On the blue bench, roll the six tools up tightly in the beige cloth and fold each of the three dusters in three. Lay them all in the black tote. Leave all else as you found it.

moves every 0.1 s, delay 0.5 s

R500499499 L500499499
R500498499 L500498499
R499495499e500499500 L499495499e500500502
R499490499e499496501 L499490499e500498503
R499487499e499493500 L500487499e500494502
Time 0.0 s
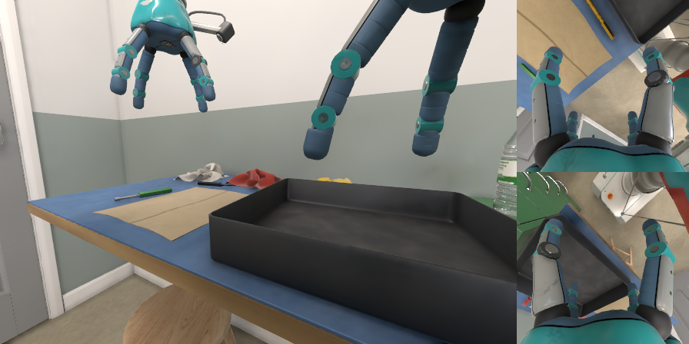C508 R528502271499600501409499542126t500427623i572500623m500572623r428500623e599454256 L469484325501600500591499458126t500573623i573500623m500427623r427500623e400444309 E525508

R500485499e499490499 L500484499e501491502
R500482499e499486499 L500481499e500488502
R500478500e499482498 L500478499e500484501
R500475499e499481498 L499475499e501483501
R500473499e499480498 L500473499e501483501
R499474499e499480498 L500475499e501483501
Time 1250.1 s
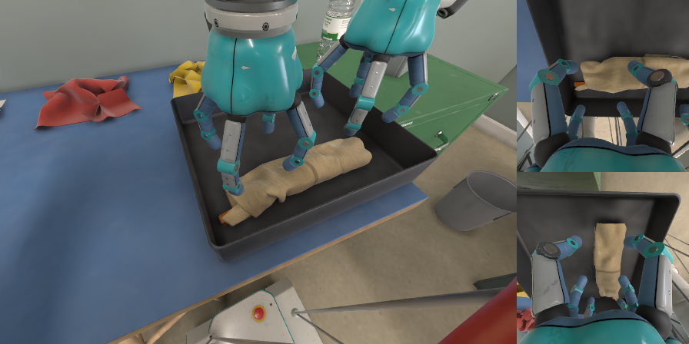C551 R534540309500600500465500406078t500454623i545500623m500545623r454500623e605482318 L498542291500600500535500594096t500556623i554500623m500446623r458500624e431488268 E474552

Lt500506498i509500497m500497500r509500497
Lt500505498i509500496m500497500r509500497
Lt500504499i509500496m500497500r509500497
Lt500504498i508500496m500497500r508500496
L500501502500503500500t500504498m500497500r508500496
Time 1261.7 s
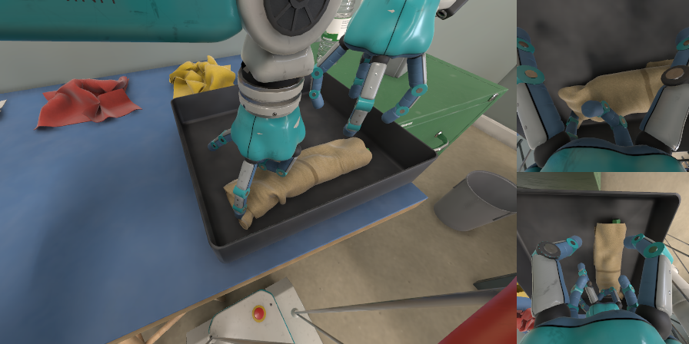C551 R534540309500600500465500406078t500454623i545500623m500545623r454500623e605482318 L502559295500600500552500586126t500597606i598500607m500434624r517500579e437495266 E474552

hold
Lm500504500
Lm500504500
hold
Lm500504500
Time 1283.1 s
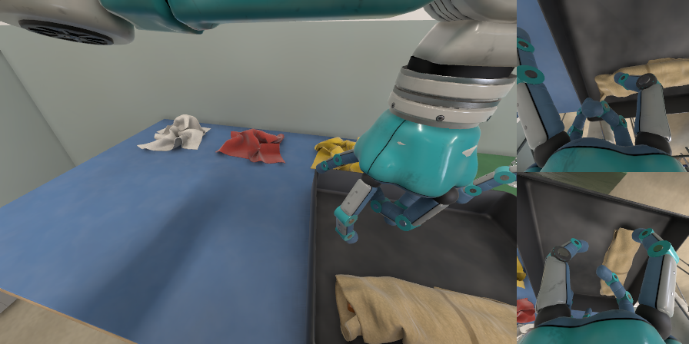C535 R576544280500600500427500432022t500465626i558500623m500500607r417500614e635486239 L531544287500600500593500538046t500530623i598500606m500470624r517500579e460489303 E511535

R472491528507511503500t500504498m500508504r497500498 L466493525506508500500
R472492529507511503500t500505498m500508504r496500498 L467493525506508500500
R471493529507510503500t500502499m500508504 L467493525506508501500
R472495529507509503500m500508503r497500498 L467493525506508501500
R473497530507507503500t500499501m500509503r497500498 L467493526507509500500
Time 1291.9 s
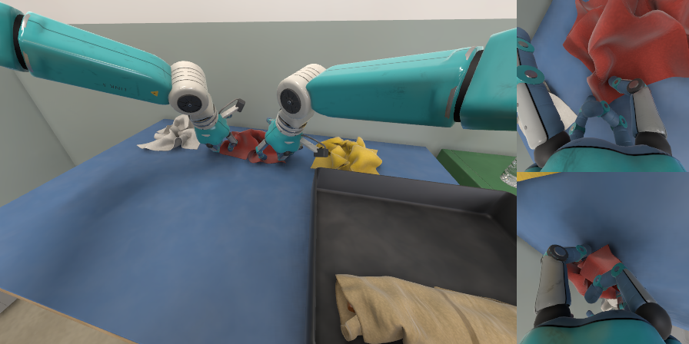C535 R512567362487585551403500476047t500469622i482500579m500530623r399500603e557503276 L473566373511584554598500479029t500518625i598500606m500476626r517500579e412493307 E511535

hold
Rt500501499 Lt500498498m500503500
Lm500504500
Rt500508501m500496501 Lt500498498
Rt500506502
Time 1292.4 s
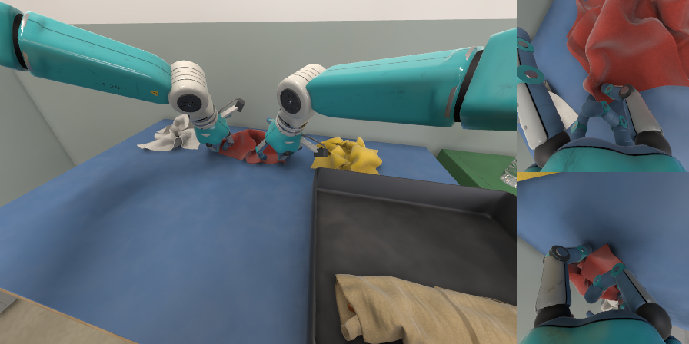C535 R512567362487585551403500476046t500470623i482500579m500530623r399500603e557503276 L473565373511584554598501479009t500503621i598500606m500480626r517500579e412493307 E511535

Rt500506501 Lt500499498
Rt500507501m500496501 Lt500499498
Rt500507500m500496501 Lt500499498m500503499
Rt500507500m500496501 Lt500499499
Rt500507500m500496501 Lm500503499
Rt500507500m500495500 Lm500503499
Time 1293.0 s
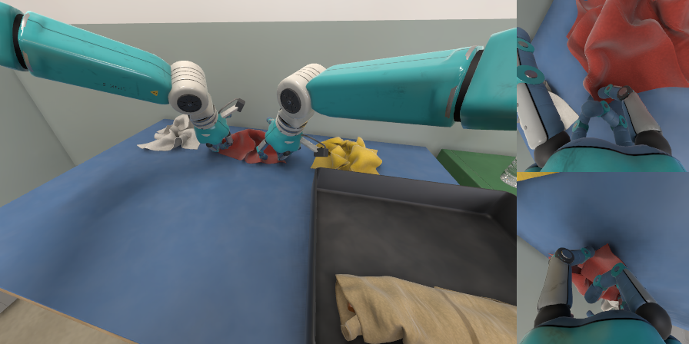C535 R513566362487585551403500476037t500476624i482500579m500527624r399500603e557503276 L473565373511584554598501479003t500500618i598500606m500483626r517500579e412493307 E511535

Rt500507499m500494499 Lm500504500
Rt500508499m500494499
Rt500510497m500493499 Lm500504499
Rt500513494m500494499 Lm500503499
Rt500507496m500493498 Lm500503499
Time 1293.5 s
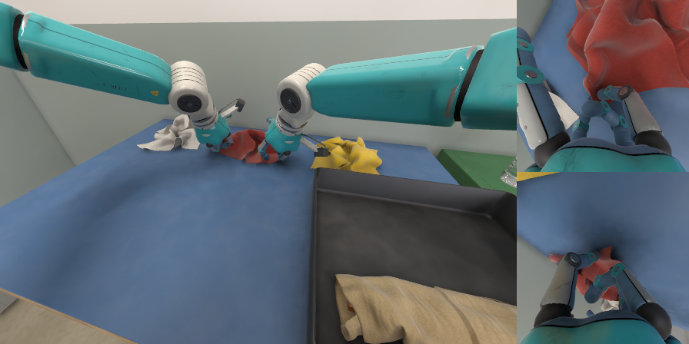C535 R512566362487585551403500476020t500487625i482500579m500521626r399500603e557503276 L473565373511584554598501479000t500499616i598500606m500485626r517500579e412493307 E511535

R501499500t500500499m500494498
Lm500503499
Rt500498500m500495498 Lm500504499
hold
Rt500500499
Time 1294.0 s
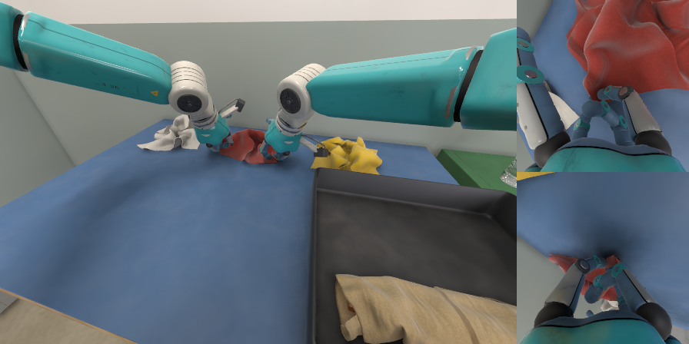C535 R512567362487585551403500476001t500500620i482500579m500515625r399500603e557503276 L473565373511584554598501479000t500499616i598500606m500487626r517500579e412493307 E511535

Rt500501499m500497499
Rt500502498
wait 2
Rt500503498
hold
R500498499t500503498
R500493499 L500495499
R500488498 L499488497
R500481495500501500500t500503498 L496480495
R499476491 L493476493
R499474490500502499500 L491475491
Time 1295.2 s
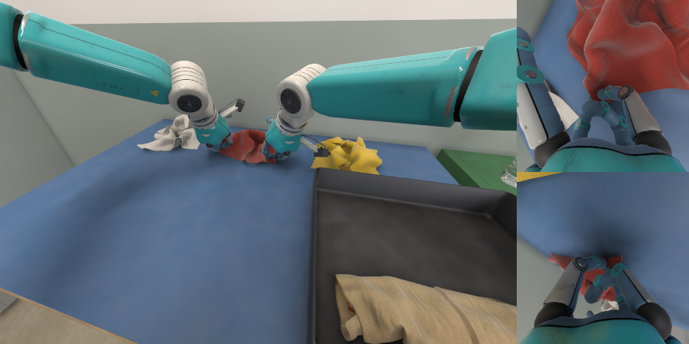C535 R513566362487585551403500476000t500498620i482500579m500511624r399500603e557503276 L473565373511584554598501479000t500499616i598500606m500487626r517500579e412493307 E511535

R499475489500503499500 L490476489
R499475488500503500500 L490477489
R499476488500503500500 L490477489
R499476489500503500500t500503498 L490476489
R498476488500503500500 L490477488e485483496
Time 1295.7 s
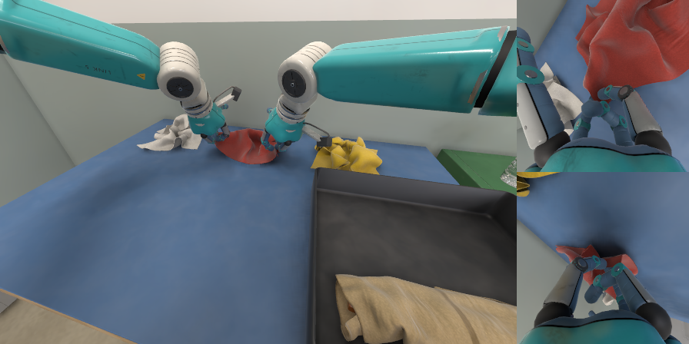C535 R512557359489585551402500478000t500498619i482500579m500511624r399500603e564501278 L470556370511584554598500479000t500499617i598500606m500487626r517500579e406487306 E511535

R499476488500503500500e509490503 L491477488
R498477487500503500500 L491477487
R498477486501504500500 L492477486
R497478485501505500500 L492477486
R497478485501505500500 L493478486
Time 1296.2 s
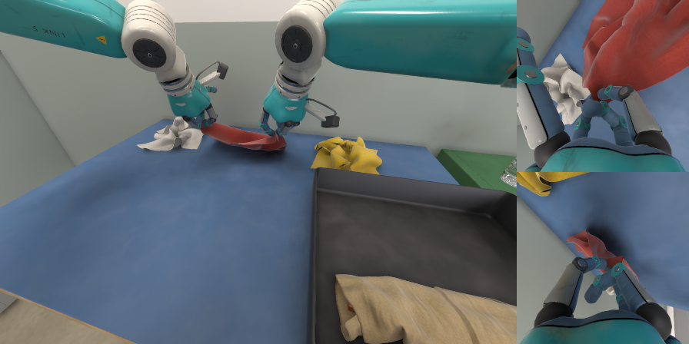C535 R511544353492585552401500484000t500498619i482500579m500511624r399500603e570498279 L464544364511584554598500479000t500499617i598500606m500487626r517500579e397479304 E511535

R497478485501505499500 L493478485500499500500
R497478485501505499500 L493478485
R497478485501505500500 L493478485501500500500t500499500
R497478484501505500500 L493478484
R497478484501505500500 L493478485
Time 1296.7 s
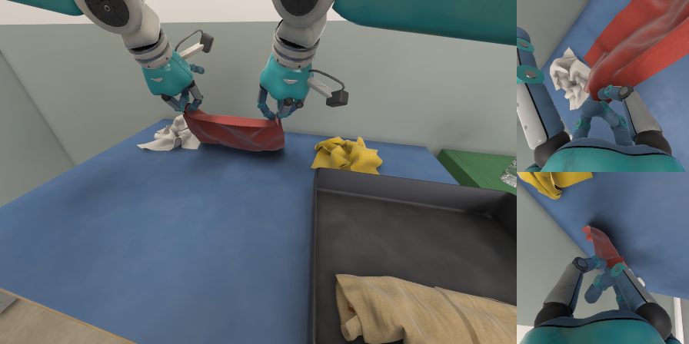C535 R510532346495584553400500492000t500498619i482500579m500512624r399500603e574493280 L460532357511584554598500479000t500499617i598500606m500487626r517500579e389472301 E511535

R497479484501505500500 L493478485
R497479485501505499500 L493478485
R497480486501505499500t500502498 L494479486
R497482487501504500500 L495482488
R498486490500503500500t500501499 L496486490
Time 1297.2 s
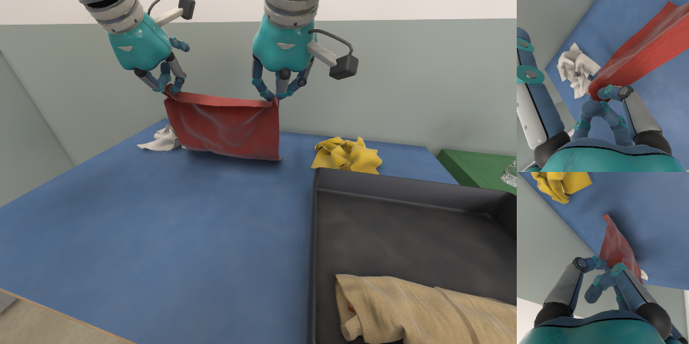C535 R508521338501583555400500502001t500499619i482500579m500513624r399500603e573489281 L457520349511583555598500479000t500500617i598500606m500487626r517500579e383465297 E511535

R499490493500502500500 L497489493
R499494496 L498494496501500500500
hold
hold
hold
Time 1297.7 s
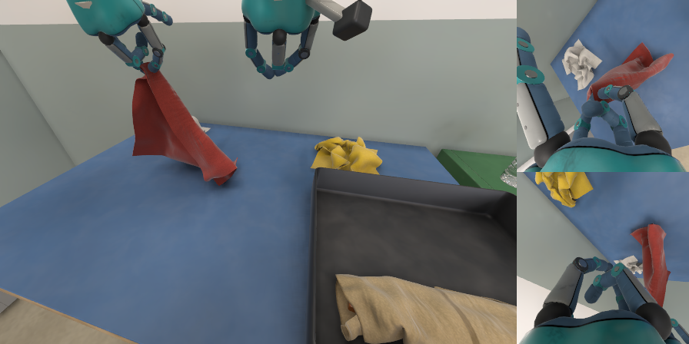C535 R507511331506582556401500510000t500500617i482500579m500510623r399500603e571485282 L454511342511583555598500479000t500500617i598500606m500487626r517500579e379459293 E511535

hold
hold
L500498499
hold
hold
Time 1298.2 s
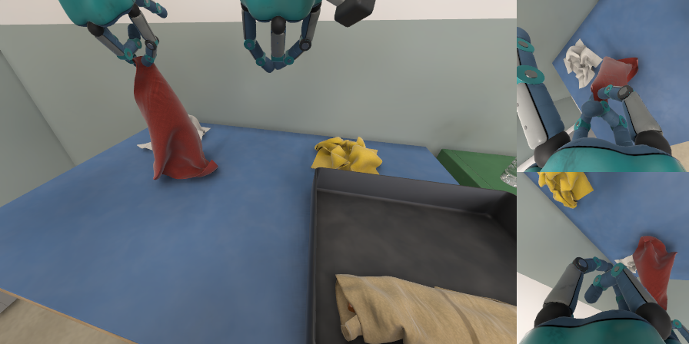C535 R507510330506582556401500511000t500500617i482500579m500510623r399500603e570485282 L453509341511583555598501479000t500500617i598500606m500487626r517500579e378459292 E511535

hold
hold
hold
hold
hold
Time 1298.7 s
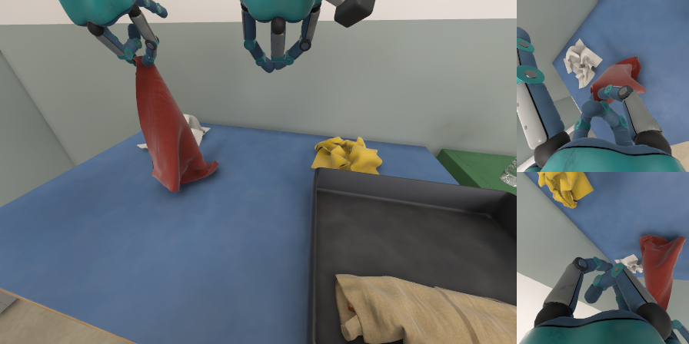C535 R507510330506582556401500511000t500500617i482500579m500510623r399500603e570485282 L453509341511583555598501479000t500500617i598500606m500487626r517500579e378458292 E511535

hold
hold
hold
hold
hold
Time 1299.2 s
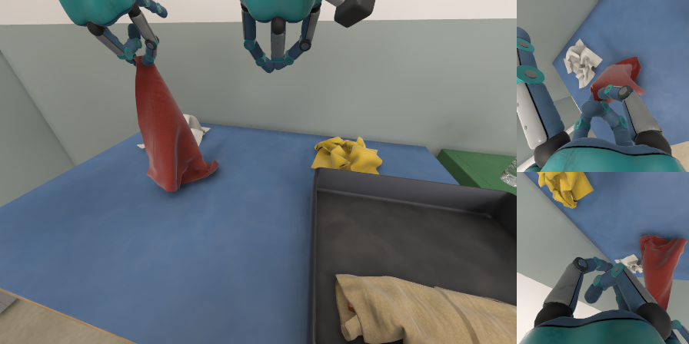C535 R507510330506582556401500511000t500500617i482500579m500510623r399500603e570485282 L453509341511583555598501479000t500500617i598500606m500487626r517500579e378458292 E511535

hold
hold
hold
hold
hold
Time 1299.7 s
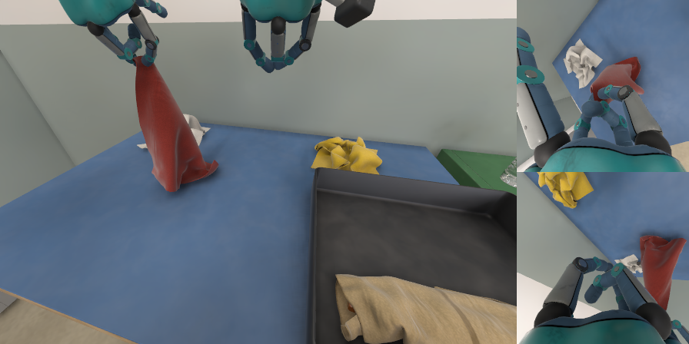C535 R507510330506582556401500511000t500500617i482500579m500510623r399500603e570485282 L453509341511583555598501479000t500500617i598500606m500487626r517500579e378458292 E511535

hold
hold
hold
hold
hold
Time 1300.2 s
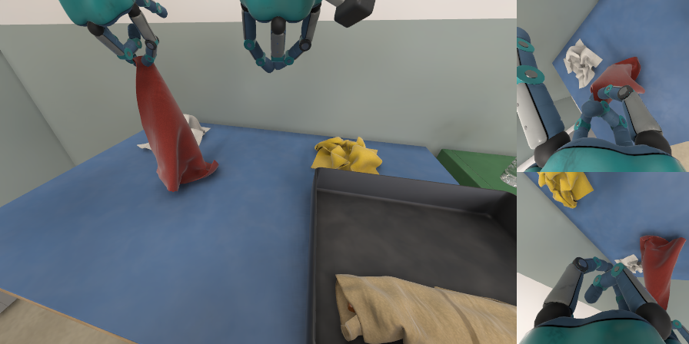C535 R507510330506582556401500511000t500500617i482500579m500510623r399500603e570485282 L453509341511583555598501479000t500500617i598500606m500487626r517500579e378458292 E511535

hold
hold
hold
hold
hold
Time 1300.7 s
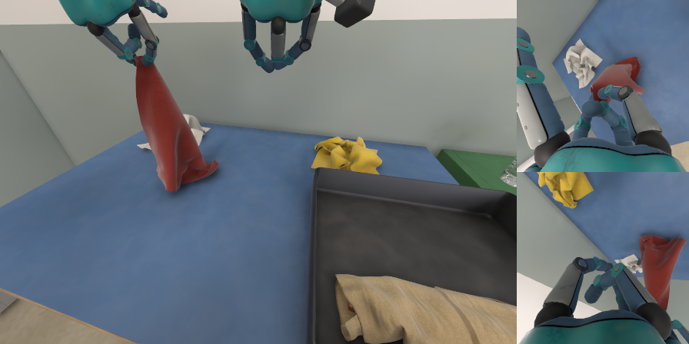C535 R507510330506582556401500511000t500500617i482500579m500510623r399500603e570485282 L453509341511583555598501479000t500500617i598500606m500487626r517500579e378458292 E511535

hold
hold
hold
hold
hold
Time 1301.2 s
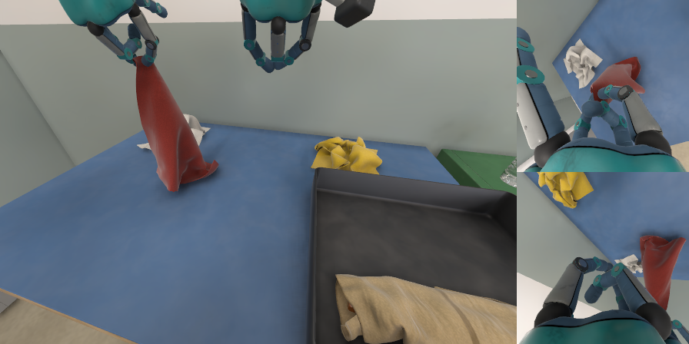C535 R507510330506582556401500511000t500500617i482500579m500510623r399500603e570485282 L453509341511583555598501479000t500500617i598500606m500487626r517500579e378458292 E511535

hold
hold
hold
hold
hold
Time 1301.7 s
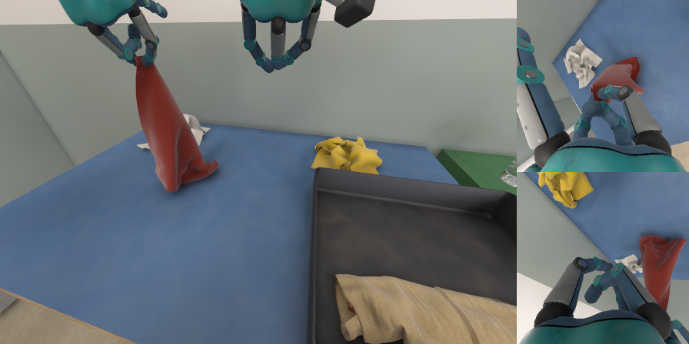C535 R507510330506582556401500511000t500500617i482500579m500510623r399500603e570485282 L453509341511583555598501479000t500500617i598500606m500487626r517500579e378458292 E511535

hold
hold
hold
hold
hold
